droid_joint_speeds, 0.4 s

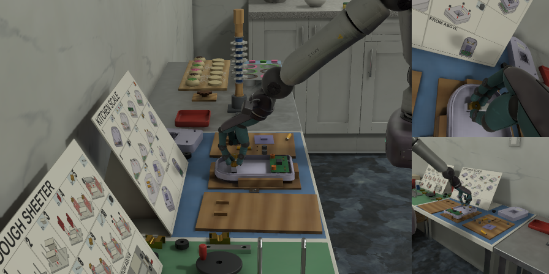R joints -72 46 -53 111 -142 -13 -166, 515 198 58, -1 0 -100, 98 -21 -1, 10, tips 15 32 125, 24 57 126, 6 57 125, -10 40 61, -21 39 55. Torso joints 638. Base. Camera 60 1636 641, 33 -89 -33, -94 -34 -2

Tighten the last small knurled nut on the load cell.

[-0.35, 1.01, -0.85, -0.65, -0.01, -1.63, 1.99, 1.00, 0.000, 0.006, -0.001, 0.000, 0.000, 0.000, 0.000, 0.000, 0.000, 0.001, 0.002, -0.008, -0.003, 0.003, -0.007, -0.001, 0.000, 0.000, 0.000]
